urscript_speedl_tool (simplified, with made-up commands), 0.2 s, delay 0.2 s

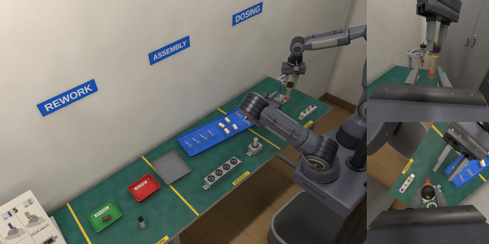R 483 926 1257, -1 100 0, -99 -1 13, 33. L 427 978 1226, 70 2 71, 71 0 -70, 44. Base. Camera 1985, -6 67 74, 100 10 0

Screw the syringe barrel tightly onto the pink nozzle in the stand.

right: speedl(in_tool([0.036, -0.100, 0.015, 0.00, 0.01, -1.91]), a=5)
right: rq_move(202)
left: speedl(in_tool([-0.073, 0.070, 0.085, 0.12, -0.28, -0.03]), a=5)
left: rq_move(153)
set_base([0.000, 0.000, 0.00])
